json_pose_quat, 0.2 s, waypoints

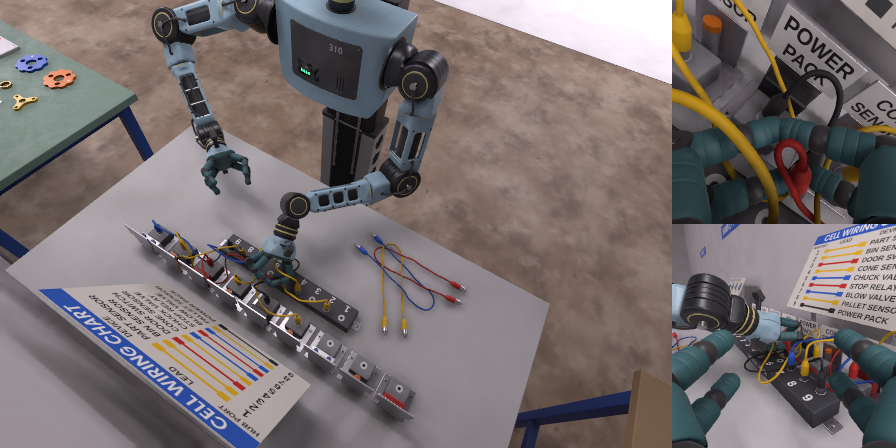R 398 -110 155, 53 84 9, 85 -53 0, 70, tips 19 -43 129, 19 43 129, -19 43 129, -19 -43 129. L 562 125 62, 83 16 -53, 43 -79 43, 0, tips 19 2 109, 19 -7 111, -19 -1 107, -19 23 109. Base. Camera 807 419 930, -49 -24 -84, -52 85 6
{"right": {"position": [0.398, -0.110, 0.155], "rotation": [0.357, -0.591, -0.325, -0.646], "gripper": 0.070, "thumb": [0.019, -0.043, 0.129], "index": [0.019, 0.043, 0.129], "middle": [-0.019, 0.043, 0.129], "ring": [-0.019, -0.043, 0.129]}, "left": {"position": [0.562, 0.125, 0.062], "rotation": [0.081, 0.818, 0.311, 0.477], "gripper": 0.000, "thumb": [0.019, 0.002, 0.109], "index": [0.019, -0.007, 0.111], "middle": [-0.019, -0.001, 0.107], "ring": [-0.019, 0.023, 0.109]}, "base": [0.000, 0.000, 0.000]}

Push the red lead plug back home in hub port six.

{"right": {"thumb": [0.019, -0.043, 0.128], "index": [0.019, 0.042, 0.129]}, "left": {"position": [0.562, 0.124, 0.068], "rotation": [0.080, 0.819, 0.295, 0.485], "thumb": [0.019, -0.009, 0.099], "index": [0.019, 0.011, 0.093], "middle": [-0.019, 0.011, 0.095], "ring": [-0.019, 0.006, 0.098]}}
